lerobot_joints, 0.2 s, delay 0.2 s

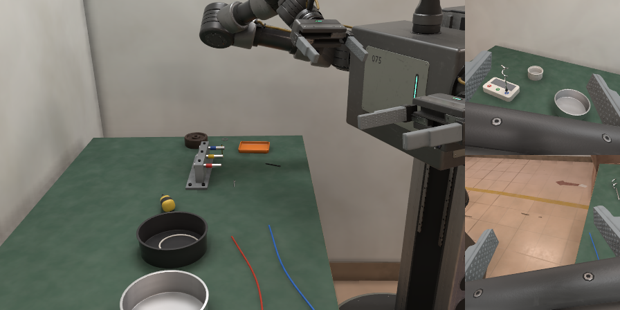R joints 100 29 -51 142 -51 -3 -52, 321 43 1212, 5 94 -33, 100 -2 9, 110. L joints 25 114 -23 144 0 -34 -76, 486 402 1195, 98 -16 -7, -17 -98 -13, 110. Torso joints 657. Base. Camera 917 891 1435, -35 -85 -40, -92 39 -3
{"right_j1.pos": 100.1, "right_j2.pos": 28.7, "right_j3.pos": -51.4, "right_j4.pos": 141.8, "right_j5.pos": -51.0, "right_j6.pos": -3.3, "right_j7.pos": -52.1, "right_grip.pos": 100, "left_j1.pos": 24.9, "left_j2.pos": 114.3, "left_j3.pos": -23.3, "left_j4.pos": 143.7, "left_j5.pos": 0.1, "left_j6.pos": -33.7, "left_j7.pos": -75.8, "left_grip.pos": 100, "t1.pos": 656.5, "forward.pos": 0.0, "left.pos": 0.0, "turn_left.pos": 0.0}

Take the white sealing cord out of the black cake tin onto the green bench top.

{"right_j1.pos": 100.2, "right_j2.pos": 28.8, "right_j3.pos": -51.4, "right_j4.pos": 142.0, "right_j5.pos": -51.0, "right_j6.pos": -3.3, "right_j7.pos": -52.0, "right_grip.pos": 100, "left_j1.pos": 24.4, "left_j2.pos": 114.3, "left_j3.pos": -22.7, "left_j4.pos": 144.0, "left_j5.pos": 0.0, "left_j6.pos": -34.2, "left_j7.pos": -75.5, "left_grip.pos": 100, "t1.pos": 656.5, "forward.pos": -0.8, "left.pos": 0.0, "turn_left.pos": -0.2}
